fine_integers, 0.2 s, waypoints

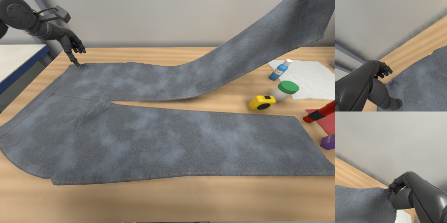R 631 -361 302, 24 -2 -97, 97 -9 24, 0, tips 19 48 121, 21 61 126, 5 54 124, -13 51 122, -27 53 109. L 691 376 87, 7 1 -100, -99 -14 -7, 74, tips 14 -3 125, 21 -91 126, 4 -92 126, -12 -92 122, -27 -92 108. Base. Head 0 38. Camera 231 0 348, 56 0 -83, 0 -100 0
63120,-36098,30175,21806,19921,2408,0,1874,4791,12112,2145,6144,12647,468,5398,12430,-1258,5073,12176,-2716,5334,10946,69131,37567,8664,-23281,20210,-698,7375,1444,-268,12465,2094,-9096,12560,405,-9189,12572,-1245,-9200,12205,-2735,-9242,10804,0,0,0,13,6646

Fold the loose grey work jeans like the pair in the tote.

63131,-36111,30215,21801,19910,2426,0,2276,8378,9582,1964,3076,11155,502,4246,11797,-1259,5147,12175,-2707,5334,10947,69908,36744,7159,-23408,20323,-583,7398,1463,-262,12462,2160,-9166,12582,364,-9199,12571,-1264,-9147,12195,-2753,-9325,10772,-11,-1,0,30,6638
